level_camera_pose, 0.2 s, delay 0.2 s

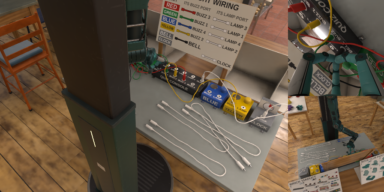R 90 699 967, 59 69 43, -77 33 54, 0, tips 0 -9 137, 5 3 134, -8 5 138. Base. Camera 781, 0 70 71, 100 -1 0
R522675492559569543423533554000t500500500i500500500m500500500 B500500500

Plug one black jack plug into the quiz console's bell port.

R522678491558570542422533553014t500520483i481489480m525485473
